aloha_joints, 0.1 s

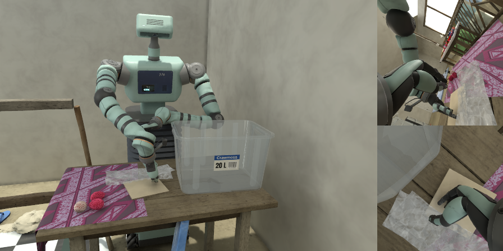R joints 85 24 -92 45 136 -82 60, 528 -60 640, -80 18 -57, 59 6 -81, 19, tips 12 17 104, 12 61 105, 5 37 63. L joints 46 24 -74 121 -3 -71 63, 391 -100 739, 53 -24 -81, -43 75 -50, 0, tips 12 -35 104, 18 -43 105, 4 -42 105. Torso joints 142. Camera 1529 -192 1109, -93 26 -24, 26 97 2
[0.807, 0.422, -1.287, 2.117, -0.046, -1.233, 1.099, 0.00, 0.012, -0.035, 0.104, 0.018, -0.043, 0.105, 0.004, -0.042, 0.105, 1.480, 0.420, -1.605, 0.794, 2.368, -1.437, 1.051, 0.24, 0.012, 0.017, 0.104, 0.012, 0.061, 0.105, 0.005, 0.037, 0.063, 0.142]

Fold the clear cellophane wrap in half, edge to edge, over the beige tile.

[0.807, 0.422, -1.287, 2.117, -0.046, -1.233, 1.099, 0.00, 0.013, -0.038, 0.103, 0.018, -0.041, 0.104, 0.004, -0.041, 0.105, 1.492, 0.446, -1.651, 0.860, 2.377, -1.387, 1.061, 0.19, 0.013, 0.021, 0.104, 0.013, 0.058, 0.105, 0.005, 0.037, 0.062, 0.142]
